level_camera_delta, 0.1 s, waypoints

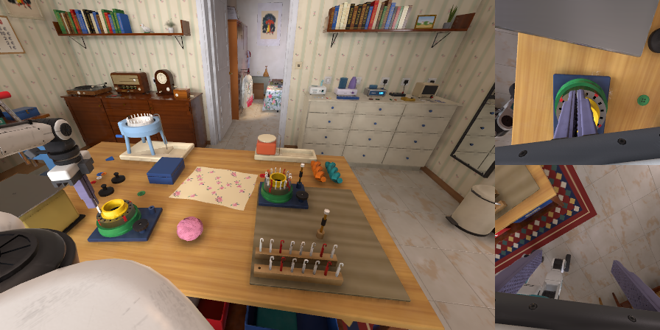R 434 189 -16, 0 100 0, 70 0 -72, 128. L -517 452 493, 0 100 0, -21 0 98, 3. Base. Head 46 32. Camera 573, 0 52 85, 100 0 0

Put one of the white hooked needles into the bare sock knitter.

R500500501 L500504500500501500497 B500500500 E499500
